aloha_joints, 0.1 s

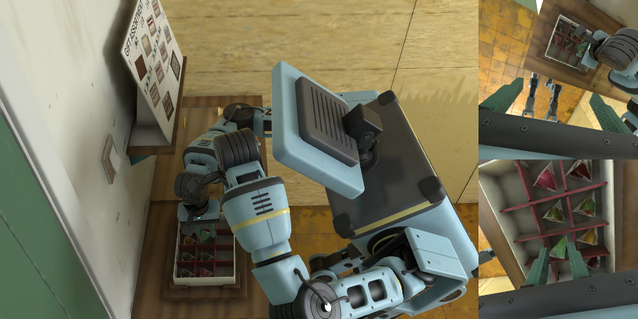R joints 122 12 -83 80 94 -98 -17, 530 -17 86, -11 1 -99, 99 -7 -11, 30. L joints 151 29 -72 91 -61 110 -100, 451 112 372, 3 -16 -99, 11 -98 16, 110. Torso joints 310. Camera 473 722 1150, -4 -69 -72, -100 7 -1
[2.639, 0.505, -1.249, 1.586, -1.061, 1.917, -1.738, 1.00, 2.131, 0.208, -1.450, 1.402, 1.634, -1.711, -0.296, 0.27, 0.310]

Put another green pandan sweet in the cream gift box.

[2.639, 0.505, -1.249, 1.585, -1.060, 1.918, -1.738, 1.00, 2.127, 0.210, -1.452, 1.406, 1.631, -1.709, -0.299, 0.23, 0.310]
